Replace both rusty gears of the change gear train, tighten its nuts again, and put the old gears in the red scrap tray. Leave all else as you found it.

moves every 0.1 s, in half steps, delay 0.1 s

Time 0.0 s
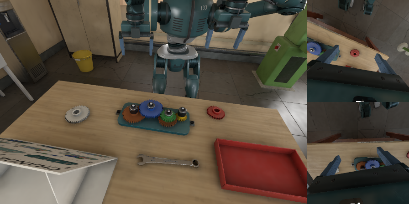C544 R482575407500600499600500504110e442497467 L569562401500600499600500503110e638525428

hold
B503498498
B512493493
B524486487
B536479480
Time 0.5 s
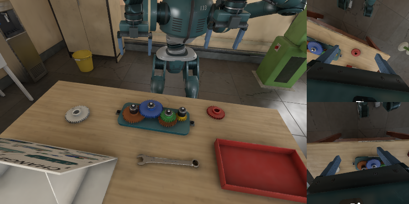C544 R478575404500600499600500502110e439497464 L565562396500600499600500501110e634525421

B545473475
B550470472
B553468470
B553468470
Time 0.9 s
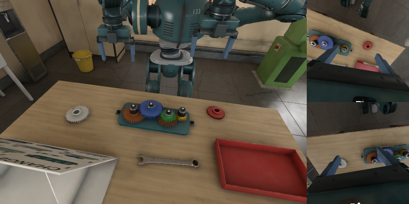C544 R461575391500600499600500495110e429497455 L547562377500600499600500495110e621525401

B550469471
B544473475
B536478480
B526485485
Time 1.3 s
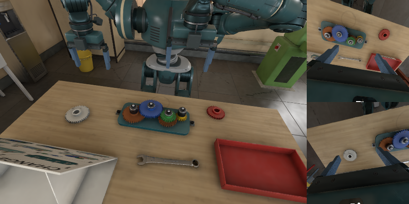C544 R440576377500600499599500487110e412497444 L525562356500600500599500486110e599525374

B514492491
hold
hold
hold
